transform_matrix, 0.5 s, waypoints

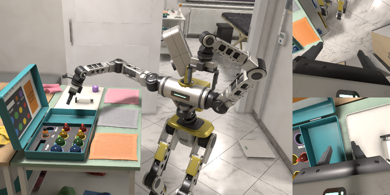R 349 -646 118, 23 -32 -92, -82 -58 0, 60. L 287 184 441, 0 0 -100, 0 100 0, 110. Base. Camera 1463 654 955, -76 -49 -43, -56 82 5
right matrix: 0.530 -0.816 0.230 0.349 -0.751 -0.578 -0.320 -0.646 0.394 -0.003 -0.919 0.118; gripper: 0.060
left matrix: -1.000 0.001 0.000 0.287 0.001 1.000 -0.002 0.184 0.000 -0.002 -1.000 0.441; gripper: 0.110
base: 0.000 0.000 0.000

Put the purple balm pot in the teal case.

right matrix: 0.394 -0.906 0.157 0.160 -0.843 -0.424 -0.331 -0.715 0.367 -0.002 -0.930 0.112
left matrix: -1.000 0.001 0.001 0.287 0.001 1.000 -0.001 0.184 -0.001 -0.001 -1.000 0.441
